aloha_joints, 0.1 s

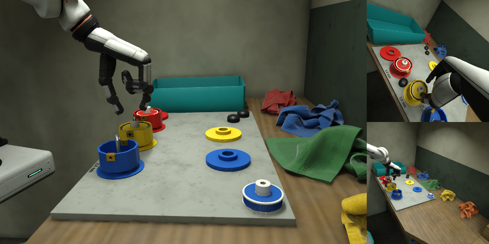R joints -12 -13 124 19 46 -63, 489 188 924, 0 1 -100, 71 70 1, 22, tips 21 37 177, 21 97 178, 9 62 105, -14 57 93, -30 55 83. Torso joints 355. Base. Camera 898 -397 1095, -40 87 -30, 92 40 -5
[-0.215, -0.220, 2.170, 0.330, 0.806, -1.107, 0.16, 0.021, 0.037, 0.177, 0.021, 0.097, 0.178, 0.009, 0.062, 0.105, -0.014, 0.057, 0.093, -0.030, 0.055, 0.083, 0.355, 0.000, 0.000, 0.000]

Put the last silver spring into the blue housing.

[-0.272, -0.268, 2.199, 0.147, 0.711, -0.716, 0.16, 0.022, 0.037, 0.177, 0.022, 0.097, 0.178, 0.009, 0.062, 0.106, -0.014, 0.057, 0.093, -0.030, 0.056, 0.084, 0.355, 0.000, 0.000, 0.000]
